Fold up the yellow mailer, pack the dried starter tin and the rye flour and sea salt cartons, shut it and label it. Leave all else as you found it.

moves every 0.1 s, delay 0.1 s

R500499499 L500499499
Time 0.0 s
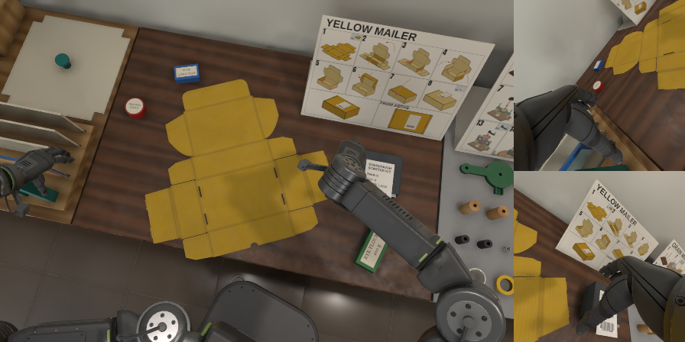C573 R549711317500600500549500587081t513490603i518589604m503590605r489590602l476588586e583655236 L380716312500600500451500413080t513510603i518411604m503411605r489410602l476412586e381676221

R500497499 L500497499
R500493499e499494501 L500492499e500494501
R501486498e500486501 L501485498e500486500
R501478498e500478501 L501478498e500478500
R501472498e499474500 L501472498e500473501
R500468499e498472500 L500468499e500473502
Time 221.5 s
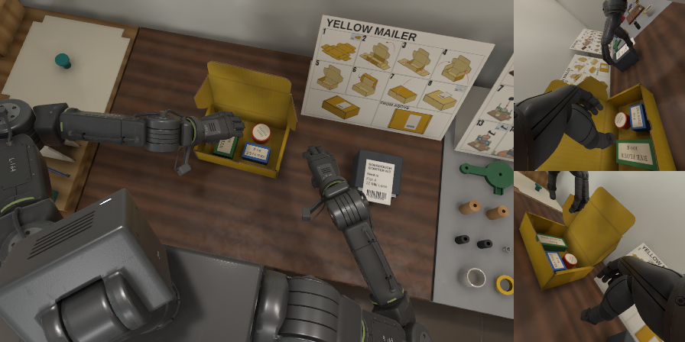C573 R534724317493596527478472593059t513503605i518575605m504576605r490576602l477577591e570702215 L483713335514596524406520474043t513488604i517432606m503433606r489432602l476430592e379672323

R480502511515518504500 L497470502499479489500
R476503505515518504500 L497470502499479489500
R472505499515518503500 L498470503499479490500e507502503
R468511493514516503500 L500470505500479490500e512499507
R468517491512513502500e423503473 L503469509500479491500
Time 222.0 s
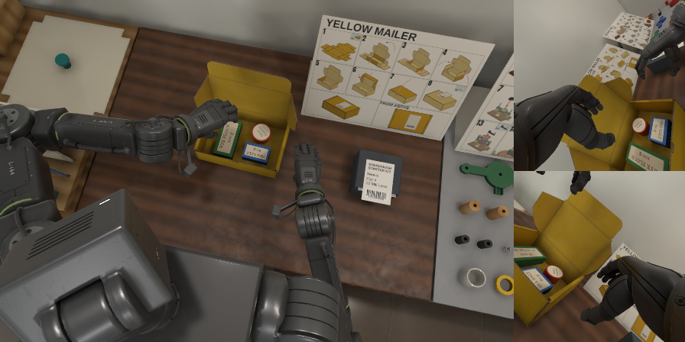C573 R525726322498587548505452587060t513503605i518575605m504575605r490576602l477577591e541718209 L482699337521594527423533445043t513489604i517432606m503432606r489432602l476430592e380675322

R472521498508508502500e451501487 L509470517500479492500e524489515
R479521507e477502502 L515471527500480493500e529475521
R488515509501501500500e493504508 L523475536500483496500e532463522
L527479541500487498500e532455521
R499502500 L529482542500489499500e535453517
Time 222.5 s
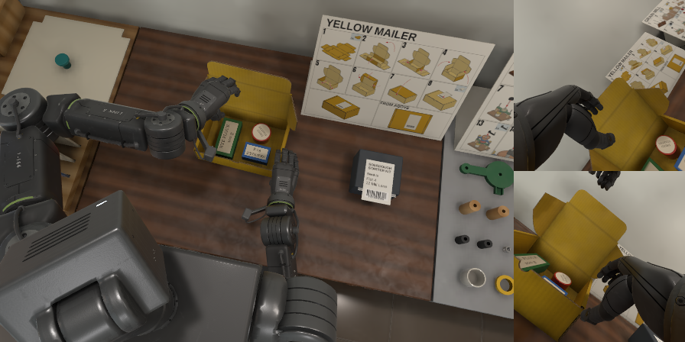C573 R514733322503581558516442580060t513503605i518575605m504575605r490576602l477577591e519720204 L486687346523592533448540424043t513489604i517432606m503432606r489432602l477430592e390667329

L528483542501490500500e533450514
Re501499500 L526486543501492500500e531459509
L522490543501494500500e525475505
L516493539e520490503
L511498533e513499502
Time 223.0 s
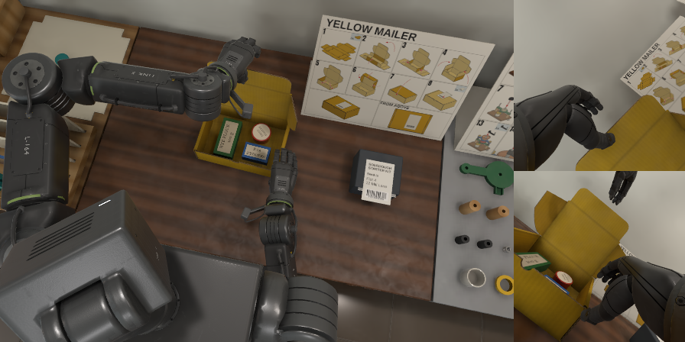C573 R514734323503582558516443580060t513503605i518575605m504575605r490576602l477577591e520720205 L498680366518591536460541418043t513489604i517432606m503432606r489432602l477430592e405649334

L505499521e507501500
hold
hold
hold
hold
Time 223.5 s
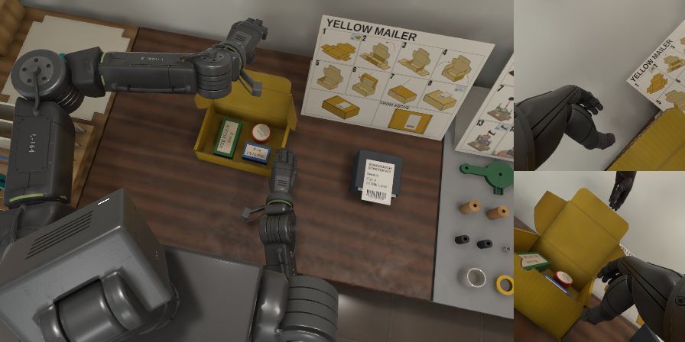C573 R514734323503582558516443580060t513503605i518575605m504575605r490576602l477577591e520720204 L501680375518591537461541418043t513489604i517432606m503432606r489432602l477430592e408648335

hold
hold
L500500499
L501500498
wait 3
R500507499e503501500
R500516499e506500500 L499501499
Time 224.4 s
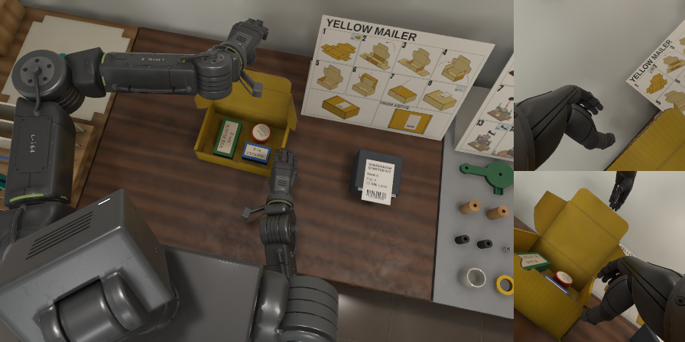C573 R514734323503582558516443580060t513503605i518575605m504575605r490576602l477577591e520720204 L502680374518591537461541418043t513489604i517432606m503432606r489432602l477430592e408649335

R500523498e508500500 L500508501
R499523498e506500500 L500516502
R499520498e502500500 L499521498
R500515499e499500501 L497519490
R500512499e497500501 L494513481
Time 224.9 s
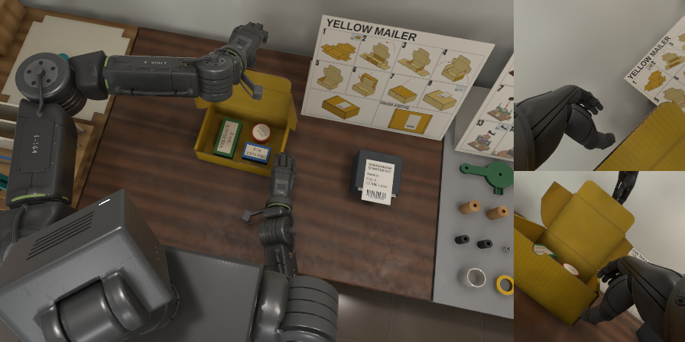C573 R514742322503582558516442580060t513503605i518575605m504575605r490576602l477577591e522720204 L502685375518591537461541418043t513489604i517432606m503432606r489432602l477430592e408651335

R500510499 L493507473
R500509499 L492504471
R500507501 L492505470e495502499
Rm499493501 L493507471e495494500
Rm499491501 L493507471t500502501e499489500
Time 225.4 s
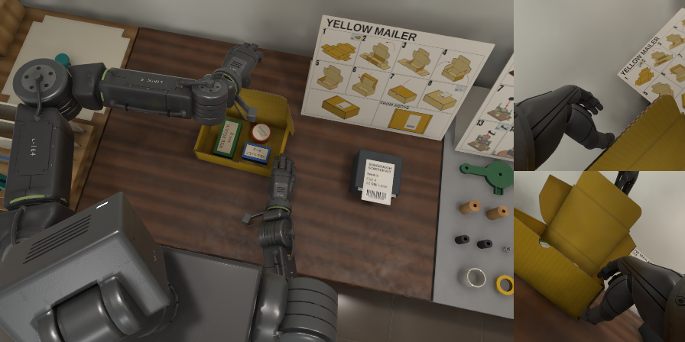C573 R514745322503580559516441579063t513503605i518576605m504582604r490576602l477577591e520719204 L499688364518591537461541418043t513488604i517432606m503432606r489432602l477430592e406654334

R500505501m499490501 L493507470e500485501
Rm500488501 L493507470e503484500
Rm500487501 L493510472t500503500e506481500
Rm500486501 L494513474e510475500
Rm500484501 L495518478e514474500
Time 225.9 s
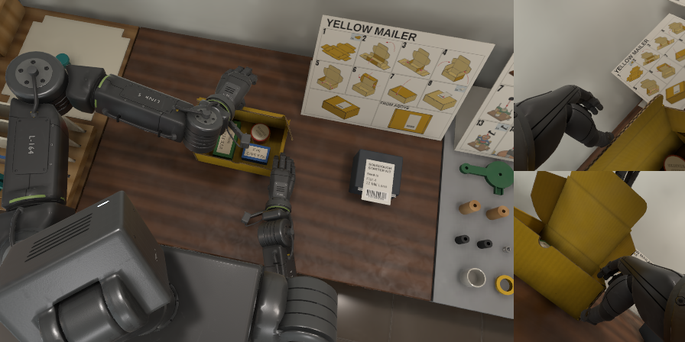C573 R514745322503580559515441579063t513503605i518576605m503582604r490576602l477577591e520720204 L495692352518591537461542418042t512487605i517432606m503432606r489432602l477430592e405648335

Rm500483501 L496522483t501505500e515479500
Rm500483500 L496526488t501507500e515490500
Rm499482500 L498528492t501509500e513500501
Rm499480499 L500530498t501511500e510509502
Rm499479499 L502530504t501512500e508515502
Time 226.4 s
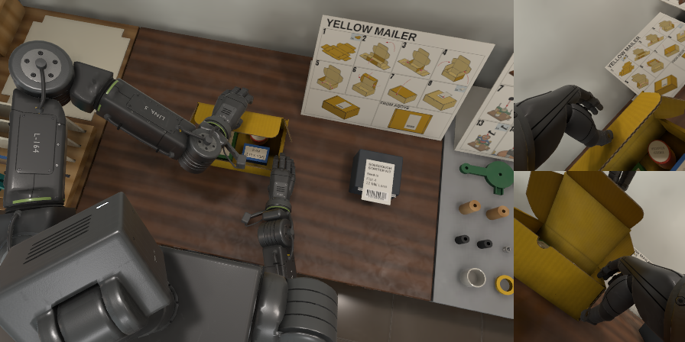C573 R514745322503580560515441579063t513503605i518576605m504582605r490576602l477577591e520720204 L493701345518591537461541418038t513483604i517432606m503432606r489432602l477430592e411640335

Rm500479499 L503528509t501513500
Rm500478498 L503524512t501511500
Rm500477498 L503515510t500507500
Rm500476498
Rm499476497 Lt499498501i500502500m500501500
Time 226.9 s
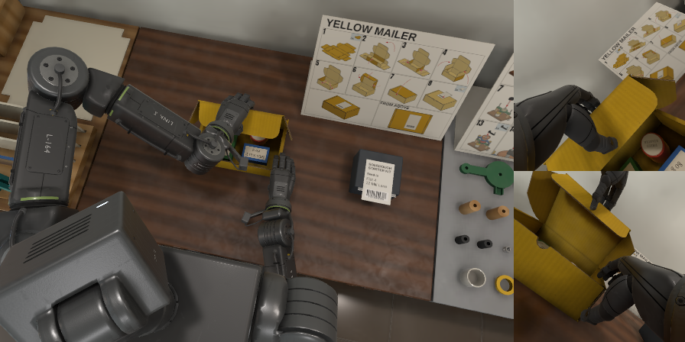C573 R514745322503580560515441579062t513503605i518576605m504581605r490576602l477577591e520720204 L494711348518591537461541417051t514496604i517432606m503432606r489432602l477430592e413646335

Rm499475497 Lt500482499i500508499m500504499
Rm499474497 Lt501469496i500514498m500507498
Rm500474496 Lt502464492i500517497m500509498r500506500l500506500
Rm500473496 L501501500t501477495i500513498m500505499
Lt500490498i499513498m500508500r500510500l500510500
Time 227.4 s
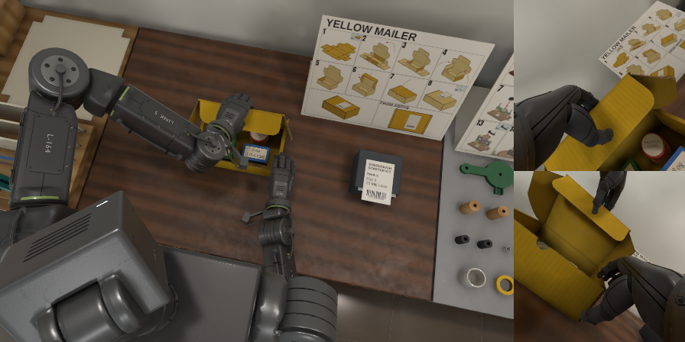C573 R514745323503580560515440579062t513503605i518576605m503580605r490576602l477577591e520720204 L494712348518591537461541417027t514477603i518437605m503438604r489433602l476432592e414647335

Rm500472495 Lt498501501i499510498m500506500r500511500l500510500
Lt498504501i500508499m500504500
Rm500471495 Lt498505501i500505499m500501500
Rm500471494 Lt498505501i500503500
Lt498505501i500502500m500499500
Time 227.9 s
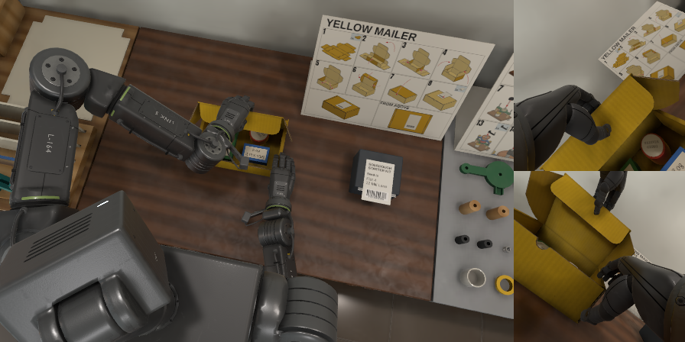C573 R514745323503580560515440579062t513503605i518576605m503579605r490576602l477577591e520720204 L494712348518591537461541418020t514476603i518441605m503443604r489446602l476444592e414647335

Rm500470494 Lm500498501
Lt499503501i500502500
Rm501470493 Li500501500
Lt499502501
hold
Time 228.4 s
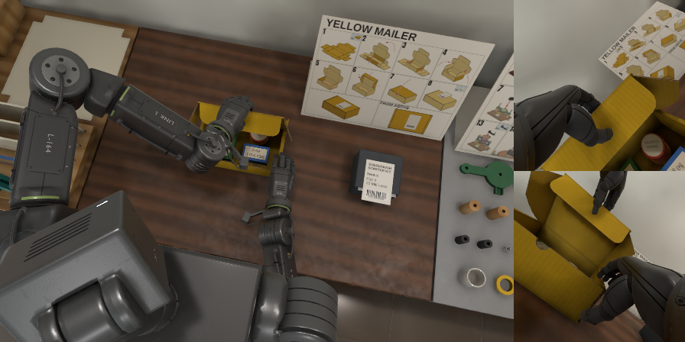C573 R514745323503580560515440579061t513503605i518576605m503579605r490576602l477577591e520720204 L494712348518591537461541418028t513481604i518440606m503442605r489446602l476445592e414647335

Rm500470493 L500501501t500494499i500504499m500502499r500499500
L500503502
Rm500470493 L500505504t500491498i500506499m500504499r500502500l500503500
L501506505r500504500
L501507506t500494499
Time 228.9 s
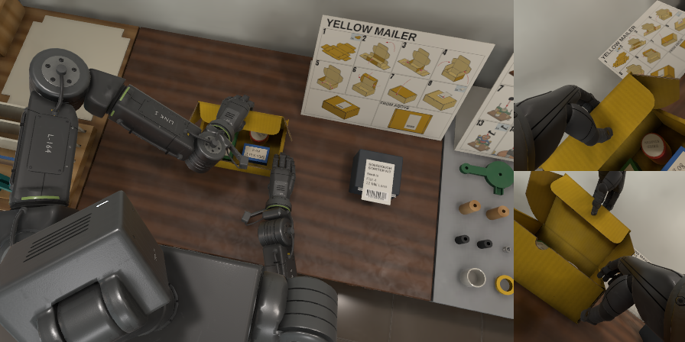C573 R514745323503580560515440579061t513503605i518576605m503578605r490576602l477577591e520720204 L494713349518591537461541418024t514479604i518441605m503443605r489446603l476446592e413647335

L501507505t500494499i499506499
L500507505t500494499m500502500r500502499
L500507505t500493499i500507499m500503500r500503499
L500507506t500493499i500508499m500503500l501501500
L501508506t500493499i500509498m500504499
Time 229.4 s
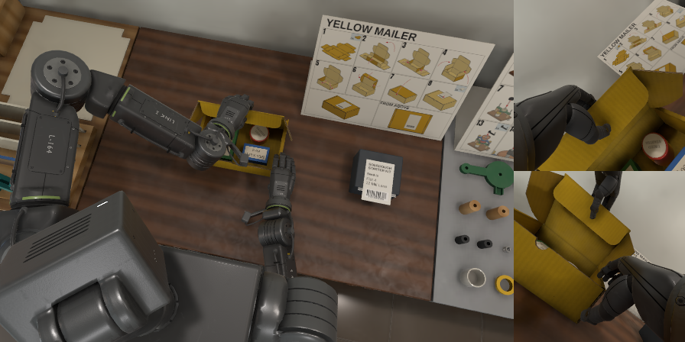C573 R514745323503580560515440579061t513503605i518576605m503578605r490576602l477577591e520720204 L494715351518591537461541418015t514473603i518444605m503446605r489450602l476448592e413649335

L501507505t499493498i500509498m500505499r501502499l500502500
Lt499492498i500510497m500505499l500503500
L500503502t499492498i500510497
L500503501t500492498i499510497m500504499l500502500e502499500
Lt500491497i499510497l500502500
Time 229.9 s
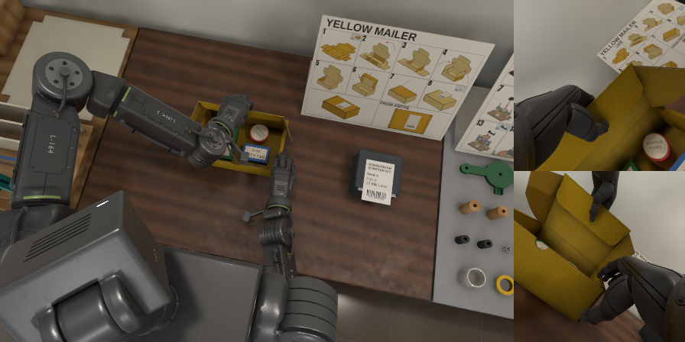C573 R514745323503580560515440579061t513503605i518576605m503578605r490576602l477577591e520720204 L494716352518591537461541418005t514468602i518449604m503451604r490452601l477451592e413650335

Lt499495499i499508498m500502500r500499500
Lt499500500i500506499m500501500
Lt499504501i500504499m500500501r499498501e496506500
L501502500t499505501i500503499m500499500e488527498
Lt499505501i500502499r500498501e478546495
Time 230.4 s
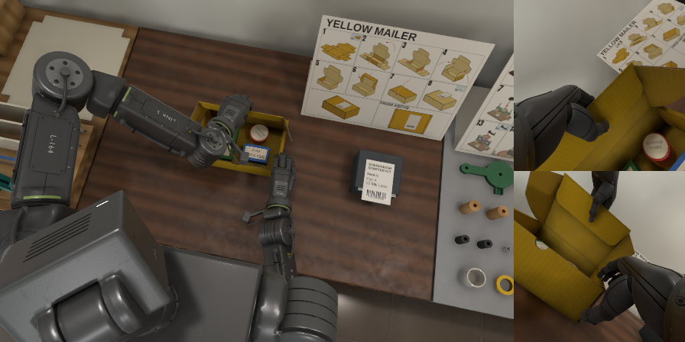C573 R514745323503580560515440579061t513503605i518576605m503578605r490576602l477577591e520719204 L494717352518591537461541418007t514470603i518449605m503451605r490451601l477453592e413649335

Li500501500m500499500e474559490
Li500501500e476563485
Lt499500500e480563480
Le485562476
Le490560472
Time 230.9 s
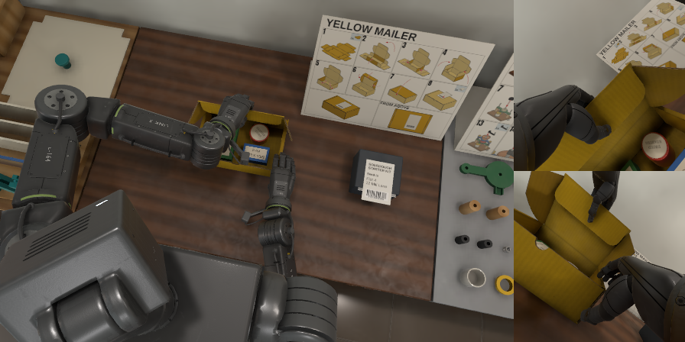C573 R514745323503580560515440579061t513503605i518576605m503578605r490576602l477577591e520720204 L494717352518591536461540417014t513476604i518447605m503449605r490449602l477453592e404672331

Li500502500e494559468
Lt500499500e499558464
Rm500471494 L499501501e504554462
L498499499t500499500i500501500e504538471
L497496497t499500500i500500499m500500499e502519483
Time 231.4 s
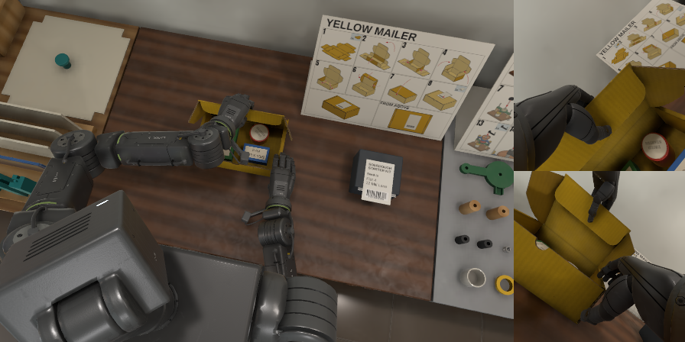C573 R514745323503580560515440579061t513503605i518576605m503578605r490576602l477577591e520720204 L494716352518592536460540417016t514477604i518446606m503449605r490449602l477453592e402697318

Rm501471494 L497493496t499501500i500500499m500499500r500498500l500498500
R501506497 L498490494t499502499i500500499m500499499r500497500l500497500e501505495
R501498496 L500483491501501500500t499502500i500499500m500499500r500497500l500497500e516532469
R502487496e517500500 L499476489t499503499i500496499m500495499r500494500l500494500e542559432
R504475496498499502500e529499502 L494472489500500500500t499509500i500490499m500487499r500487500l500488500e563565408
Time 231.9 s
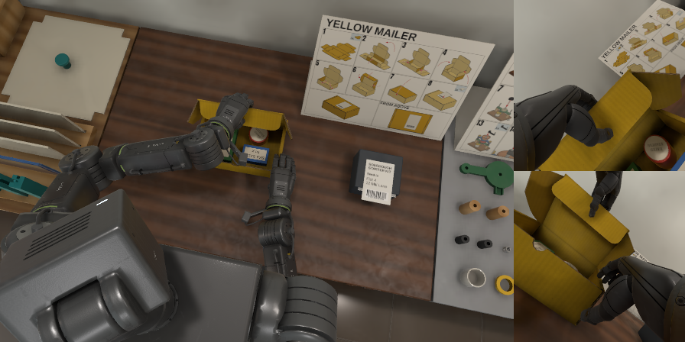C573 R514743322503580559515441579056t513503605i518576605m503568603r490576602l477577591e520719204 L494712350519591536460541418026t514482604i518442606m503445606r490446602l477450592e404704311

R508467497499497503500m500487497 L485472492t499515500i500485499m501484499r500487500l500483500e573547406
R514465498501492506500m500510504 L468475497500500498500t499515500i500486499m501486500r500488500l500483500e544525433
R520471500502487509500m500521505 L452477502501503494500t500506500i500493499m500494500r500493500l501488500e504511466
R523478503503483511500m500523505 L440479507501505491500t500498500i500501500e458503498
R524483505504482512500m500515502 L435480509501507490500m500501500e426494515
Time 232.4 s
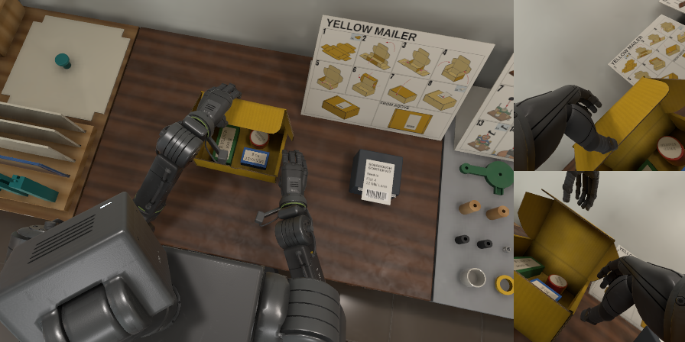C573 R519731322490580559512442580054t513503605i518576605m503564604r490576602l477577591e540717205 L483700348524590535459542419056t512496604i518426605m503428605r490430602l477428592e424723280

R525485505504482512500m500508501 L433484509501509489500e404484514
R526486504504482512500m500503500 L434490507500510488500e403480498
R527485504504482512500 L440503504500512485500e414481474
R526485504504482513500 L447517501500514483500e429481459
R527486505504483513500 L454528500500514482500
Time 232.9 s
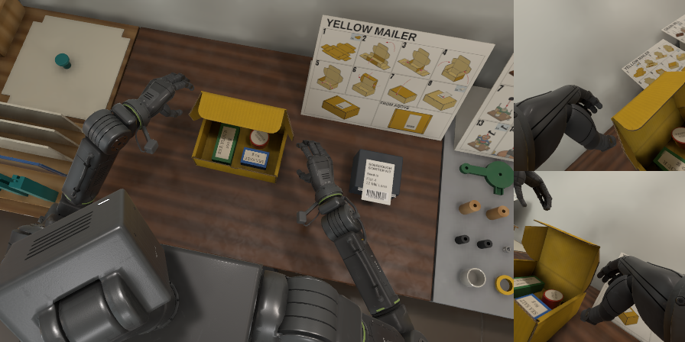C573 R530724324460572557500438578060t513503605i518576605m503576605r490576602l477577591e572699211 L457696351546584530456551426050t513492604i518429605m504429605r490429602l477427592e388718281

R527486505504483512500 L459533501500514482500
R525487505504484511500 L464533502500511483500
R522489504503486509500 L469529503500509486500
R514493502502491507500 L479518502500505490500
R507496500501495503500 L490508500
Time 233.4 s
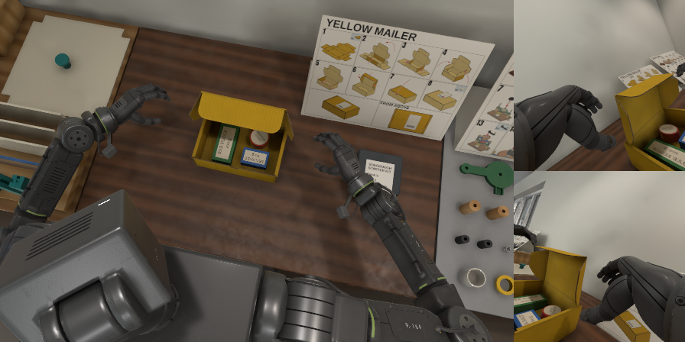C573 R540718326436560548493433574060t513503605i518576605m503576605r490576602l477577591e587680223 L441709352569570519456561434050t513492605i518429605m504429605r490429602l477427592e366708266

hold
hold
hold
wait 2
R493499509497500501500t500504500i500495500m500495500r500495500l500495501 L508503505497502499500
R487498520494499502500 L518506513493504497500
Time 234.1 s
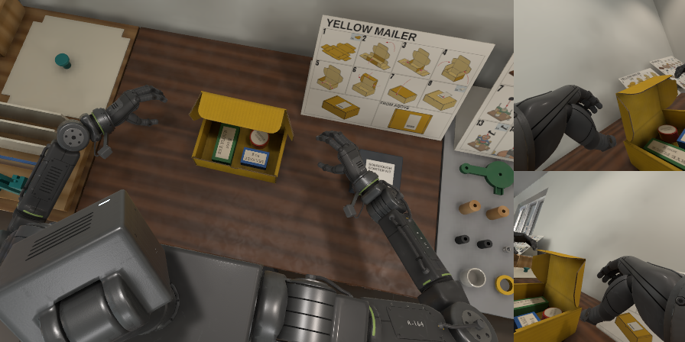C573 R541718326434559546492433573060t513503605i518576605m503576605r490576602l477577591e588678224 L440710352571568518457562435050t513492605i518429605m504429605r490429602l477427592e366708265

R478496535489499503500t500504500 L531511523488506495500
R473496545486498503500t500510499i500494500 L539514528485507495500
R470495545486498503500t500501500i500499500 L542513526485507495500
R471495539488499503500 L540510519488505496500
R473495526491500502500 L533504509492503498500
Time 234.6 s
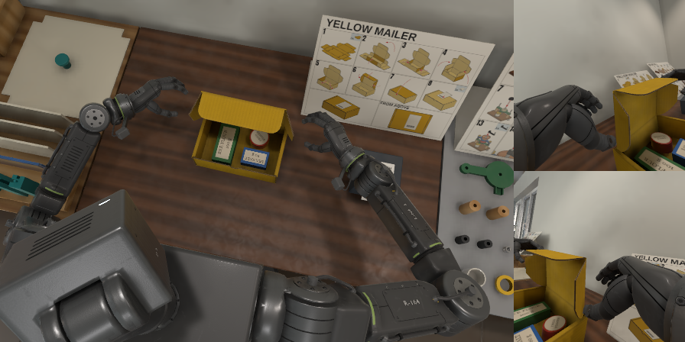C573 R532717341430562535493444583046t513511604i518568605m503571605r490571602l477572592e589680241 L453715360576565500455553428050t513492605i518429605m504429605r490429602l477427592e375712280

R476497516494500501500 L526501501495501500500
R477498509496500500500 L522499496496500501500
R478499505 L520499494498500500500
R481501496503500499500t500501500 L513501488504500499500
R485504486509500498500 L504505481510500497500
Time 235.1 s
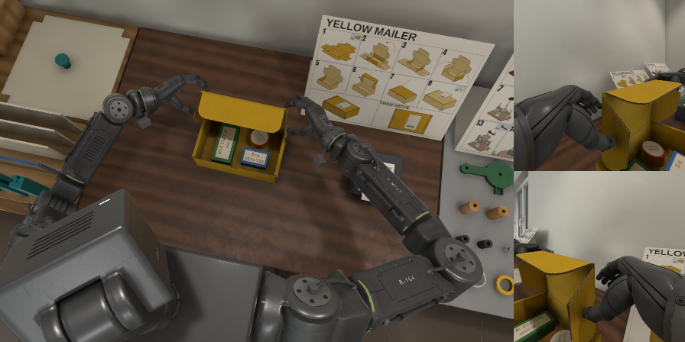C573 R521716349428563529493453588051t512507605i518570605m503571605r490571602l477572592e587679253 L466716362577563492454547425050t512492604i518429605m504429605r490429602l477427592e382713287

R489508479515500497500 L498509476516500496500t501499500
R492510477519500496500 L496510475519500495500
R495513478521500495500 L496512478521500495500
R496514480522501495500 L496514481522500495500
R497516481523501495500t502500500 L495516483522500495500t501500500i500501500
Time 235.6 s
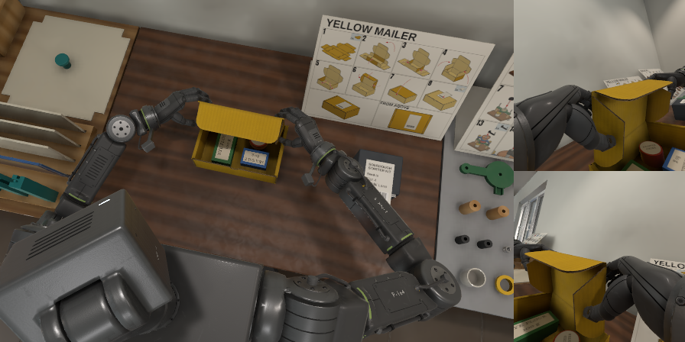C573 R516719342431560541490436576050t512508605i518570605m503571605r490571602l477572592e581693242 L466719353580559506457565438050t512492604i518428605m504429605r490429602l477427592e383718274

R497516482523501495500 L495516483522500495500t501500500
R498517482523500495500 L494516483522500494500i500503500
R499518482522500495500 L494517485521500494500
R500518484520500495500 L493516487520500495500
R501516487517501496500 L493515490517500496500i500504500e514503490
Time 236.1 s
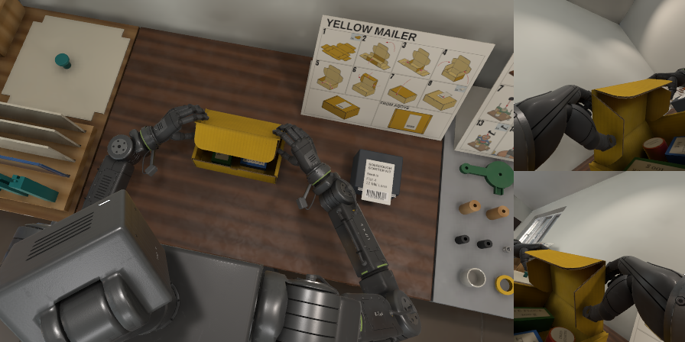C573 R515726335436548560484415550050t513508604i518572605m503571605r490571602l477572592e568708229 L464726347585547524463585463050t513492604i518428605m504429605r490429602l477427592e395724260

R501510492512501498500i500497501 L495514493e503500497
R500505496506500499500 L497513497503500499500t501500500e495499501
L498513498499500500500i500504500
Ri500499500 L498513499497500501500i500504501
Ri500501499 L499509499i500505501
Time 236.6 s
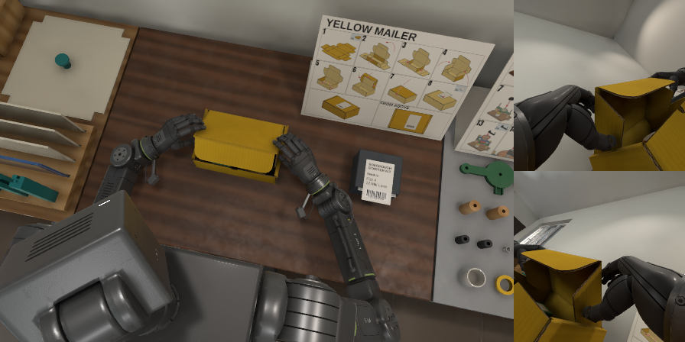C573 R516730332438539567481409536050t513508604i518570606m503571605r490571602l477572592e561713226 L462732345586540531467591476051t513492604i518428605m504429605r490429602l477427592e398724258

hold
Lt500506500i500507500
Lt500507501i499508500
Lt500509501
Lt500510501i499508500
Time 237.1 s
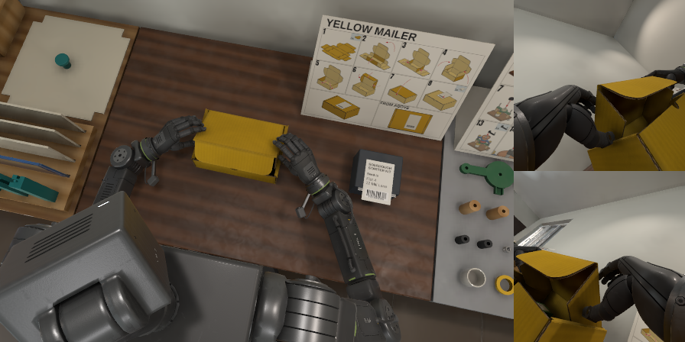C573 R516730332438540567481409536051t513508604i518571605m503571605r490571602l477572592e561713226 L462734344586541530466590474046t513487604i518427606m504429605r490429602l477427592e397724258

Rt500501500 Lt500511500
R499499500 Lt500512499i500507499
R499499501
Lt500513499
Lt499514499
Lt499515499
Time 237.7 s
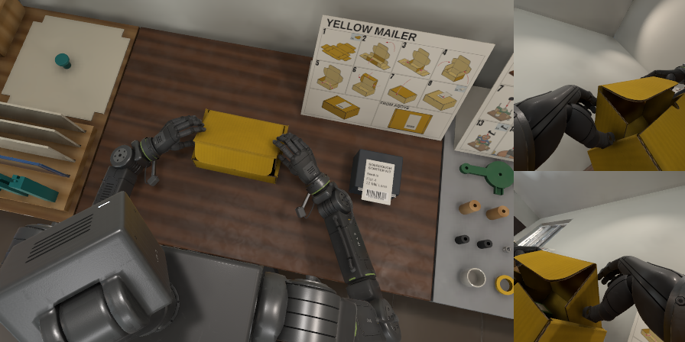C573 R516730332438540567481409536051t513508604i518571605m503571605r490571602l477572592e561713227 L462733344586541530466590474045t513488604i518430605m504429605r490429602l477427592e397724258

Lt499516499
hold
R503496497t500503500i500498500m500499500r500498500l500499500 Lt499517499i500504500
R510491492t501510499i500494500m500497499
R511484483498502497500t501518498i500490500m500495499 Lt499518499
R504478474495507493500t500499500i500501500m500499500 Lt500506500m500501500r500504500l500503500
R495473468492511489500i500504500 Lt500496500i500506500m500503500r500506500l500506500
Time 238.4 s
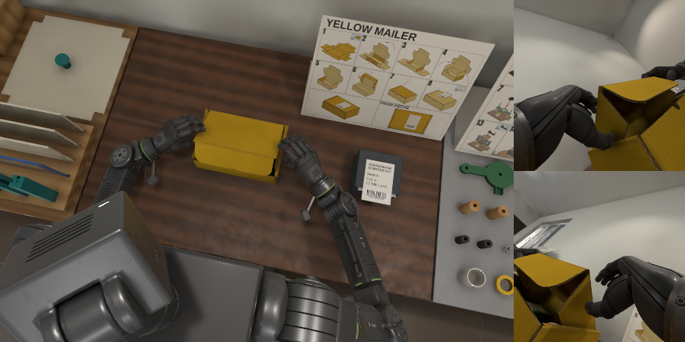C573 R519726328439542568479410537034t513519604i518564605m504567605r490570602l477571592e563710224 L462733344586541530466590474046t513488604i518431605m504429605r490429602l477428592e397724258

R488472466491513487500 Lt500488499i500510499m500505500
R482476470491514487500i500502500 Lt500492499i500509499m500503500
R476482479490516489500 Li499510499m500505500r500503500l499503499
R469491491490518491500 Lt501498500m500505500r500507500l499507500
R463501503490519494500e467529504 Lt500501500m500504500
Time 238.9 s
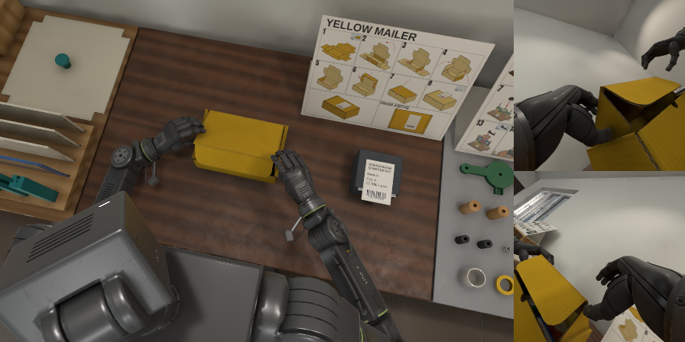C573 R513717316464561570474421555046t513510604i518569605m503569605r490569602l476571592e567701207 L462734344586541530466590474033t512480604i518434605m504434605r490436602l477435592e397725258

R458508512491520496500e451541514 Lt500503501i500506500m500501500
R455511517491520497500e435545519 Lt500503500i500504500
R455511518492518497500e426541518 Lt500504500
R458510516493515498500e425532515
R462509514495512499500e434522513 Li500503500
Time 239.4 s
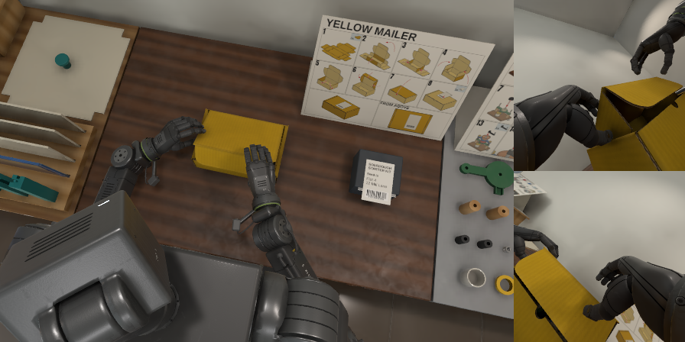C573 R495721322489572568489431571047t513510604i518569605m503569605r490569602l476571592e544717212 L462734344586541530466590474034t512484604i518436605m504437605r490442602l476440592e397724258

R466508513498510500500e449513513 Lt501502500m500499500
R474508513499507500500e469508516
R483509514500504500500e488506519
R493511513e502505519
R499512513e509503517
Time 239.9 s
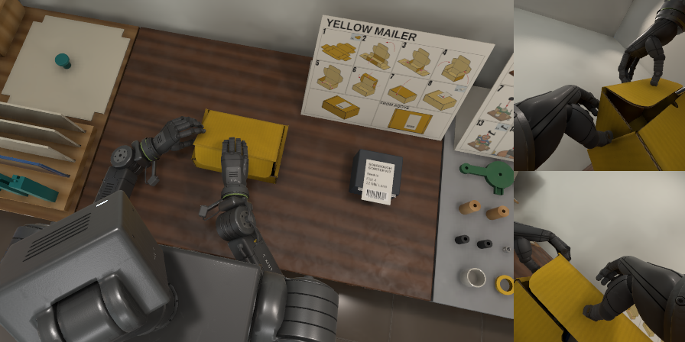C573 R483725329498574567497433574047t513509604i518569605m503569605r490569602l476571592e524724218 L462734344586541530466590474036t512484604i518436606m504436605r490442602l476440592e398724258

R501513509e510501512
R501514503500500500500e509500506
R500515497e506499499
R499514493
R499511492498500500500
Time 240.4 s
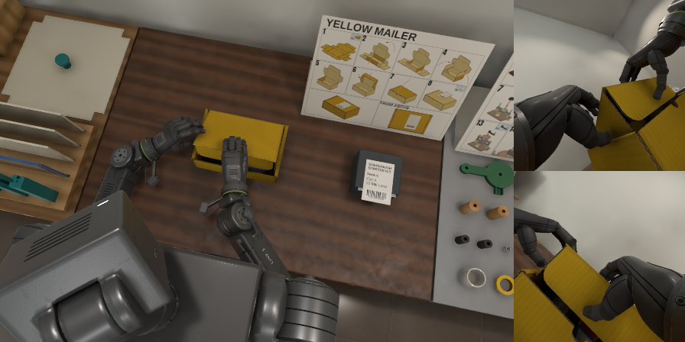C573 R483731331498574567498433574047t513509604i518570605m503569605r490569602l476571592e527725223 L462734344586541530466590474035t512484604i518436606m504436605r490442602l476440592e397724258

R499505493493500500500 Lt500507501i500493500m500494500r499493500l500493500
R500499494487500500500t499501500 Lt500506501i500493500m500496500r500489500l500489500
R499496494483500499500i500497500 Lt501510501i500492500m500494500r500488500l501488499
R499498492481500499500i500496500m500498500 Lt501511500m500497500
R498503492481499499500i500495500m500497500 Lt501512500
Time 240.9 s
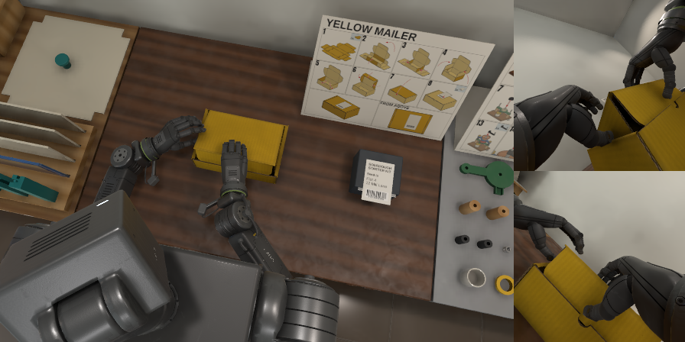C573 R483733328498584555498445584049t512510604i518572605m503571605r490569602l476571592e528725224 L462734345586541530466590474041t512485604i518431606m504431605r490431602l477429592e397724258

R498509492484499499500 Lt501513500l500499500
R498513494489500499500t500499500i500495500 Lt501515500
R499516495493500500500i500495500m500497499 Lt501516500
R500517495497500500500m500496499 Lt501517500
R500517496 Lt501517499
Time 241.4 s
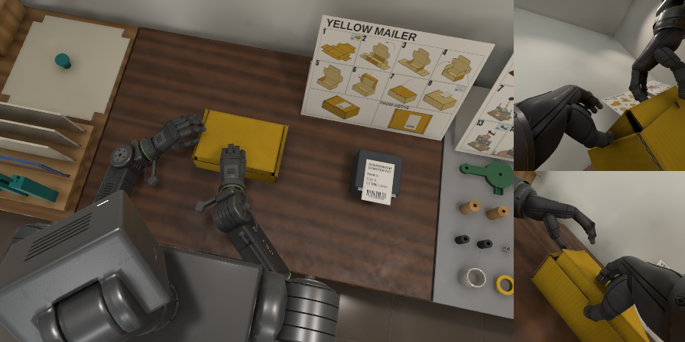C573 R482737325499592538497462592048t512509604i517569605m503571605r490569602l476571592e527725228 L462734345586541530466590474044t512486604i518430606m504429605r490429602l477427592e397724258

R500516496 Lt501518499
R500515498m500495500 Lt501519498
R500513499 Lt501520499
R500509500 Lt502521498
Ri500499500 Lt502521498
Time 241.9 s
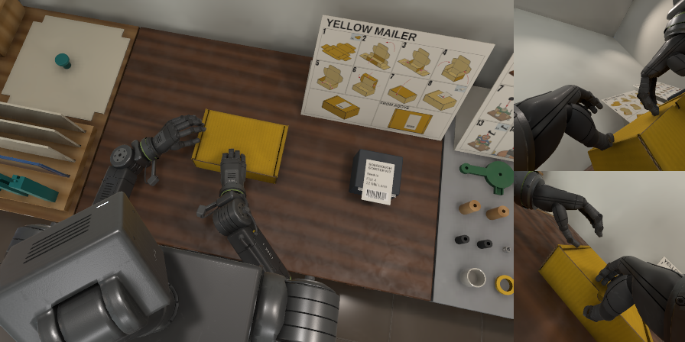C573 R482743324499592539497461592046t512509604i517567605m503569605r490569602l476571592e527725226 L462733344586541530466590474045t511488604i518430606m504429605r490429602l477427592e397724258

Ri501499500 Lt503522498
Lt504522498
Rm501495501 L500504500t504523497
Ri501499501
Lt505523497
R500508501 Lt505522497
R500504501t501505500i500495500m500494500r500495500l500495500e503501505 L497500501t506520497
R500497501m500495500 L491493502t507518497
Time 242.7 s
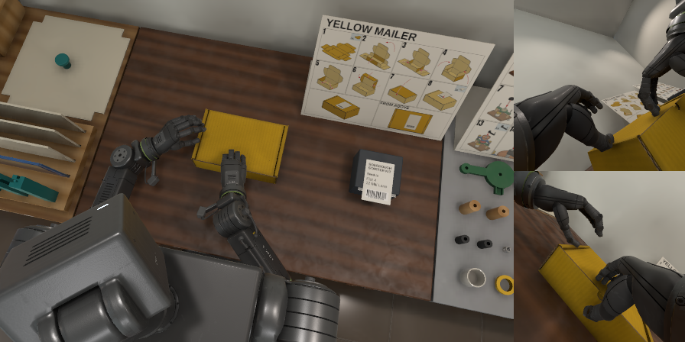C573 R482743323499592540497460592048t512509604i518568606m504571605r490569602l476571592e527725225 L462733344586541530466590475046t511489604i518430606m504429605r490429602l477427592e397724258

R501486500m500492500r500495500 L485486503498501504500t506514497
R503472498t500504500m500495500r500495500l500496500 L483481503497501510500t503510498
R512464492501501500500t500504500i500495500m500495500l500496500 L485480501496502515500t499500500
R526467485504502500500t500501500i500499500m500499500 L490483499496503519500t495491502
R541478478507503499500t501510498i500493498m500496499 L494488498495503521500t494489502
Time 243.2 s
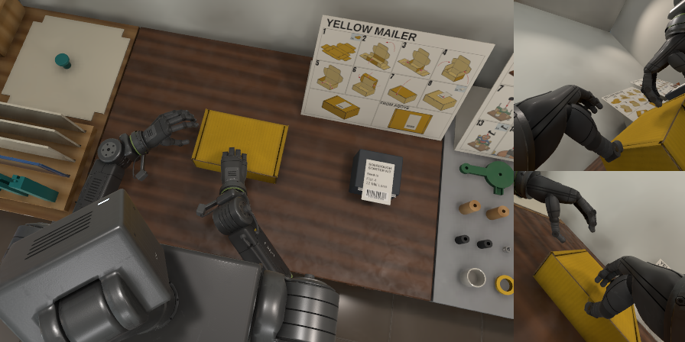C573 R483735323499592538497462592036t513515604i518563606m504564605r490562602l476564592e528725227 L456728346582551527456586472060t519502602i518430606m504429605r490429602l477427592e388722260

R552490475510504499500t500501500i500499500m500498500e546478458 L496490498495503522500t496492502
R557497476512504499500t500510498i500494499m500497499e549471452 L497491498495503522500t498496501
R558501480513504499500t501519495i499490498m500494499e544468453 L497491499495504522500
R553501484512504499500t499498500i500501500m500500501e532469458 L497493499495503520500
R544502484510503499500t499492502i500505501m500501501e521472463 L496494499496502516500
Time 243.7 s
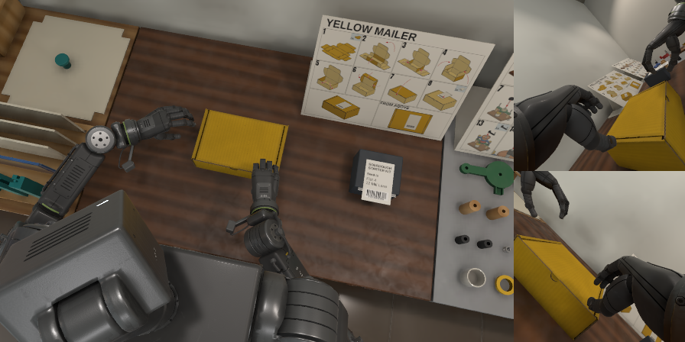C573 R505730314502586551502449586019t513526603i518556604m504560604r490561602l476563592e546716210 L454724345562576519430564469050t513492604i518430606m504429605r490429602l477427592e369710271

R536501483508503499500e512474465 L497495499497501513500e487482519
R533502482507502498500 L498496499497502512500
R537501479508503499500 L498495498497503513500
R545502473510504499500 L498494499496503516500
R553501469513505499500 L497493499495503520500
